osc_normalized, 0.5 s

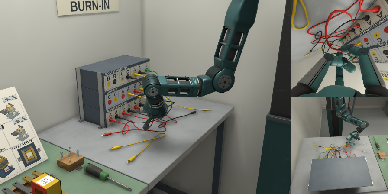R 405 108 956, 62 -61 -50, 64 1 77, 19, tips 0 29 106, 10 6 149, -11 6 150. Base. Camera -256 1079 1441, 55 -77 -34, -82 -58 -1

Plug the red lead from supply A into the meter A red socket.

[0.381, -0.168, 0.084, -0.460, 0.278, 0.485, 0.74, 0.000, 0.000, 0.000, 0.000, 0.000, 0.000, 0.000, 0.000, 0.000, 0.000, 0.000, 0.000]
